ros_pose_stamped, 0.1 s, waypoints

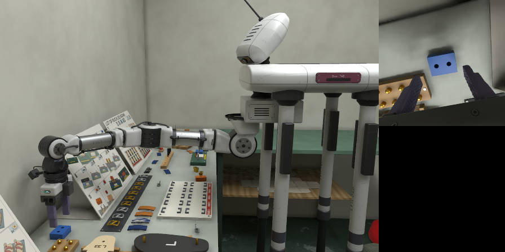R 827 325 65, 0 -1 -100, -1 -100 1, 70. Base. Camera 365 1186 516, 7 -98 -18, -100 -7 -1
pose: {position: {x: 0.8267, y: 0.3255, z: 0.0646}, orientation: {x: 1.000, y: -0.006, z: -0.001, w: 0.003}}
gripper: {position: 0.0702}
base: {forward: 0.0000, left: 0.0000, turn_left: 0.000}

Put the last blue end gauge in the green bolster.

pose: {position: {x: 0.8293, y: 0.3234, z: 0.0612}, orientation: {x: 1.000, y: -0.010, z: 0.002, w: 0.002}}
base: {forward: -0.0003, left: 0.0002, turn_left: 0.000}
